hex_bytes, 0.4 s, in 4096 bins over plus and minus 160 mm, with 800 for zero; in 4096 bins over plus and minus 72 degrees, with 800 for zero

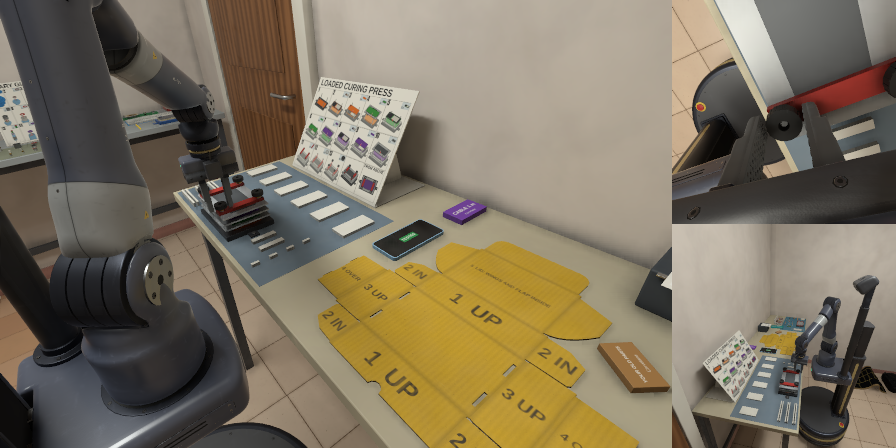R -296 360 728, 0 100 0, 86 0 51, 33. Base. Camera 445, -4 51 86, 100 7 0

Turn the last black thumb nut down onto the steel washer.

8008047FA8057FF274B27800800800
